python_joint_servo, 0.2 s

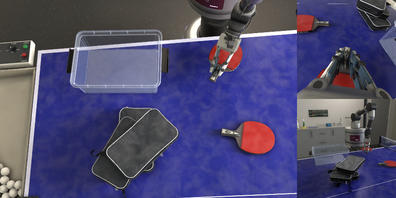R joints -39 62 133 -146 58 12, 433 168 94, 72 -3 -69, -5 -100 0, 25. Torso joints 139. Camera 1091 305 1441, -28 -24 -93, -46 89 -10
arm.servo_j([-0.680, 1.076, 2.326, -2.543, 1.010, 0.205])
arm.gripper.move(0.025)
torso.move(0.139)

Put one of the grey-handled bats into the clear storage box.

arm.servo_j([-0.674, 1.062, 2.334, -2.543, 1.005, 0.199])
arm.gripper.move(0.000)
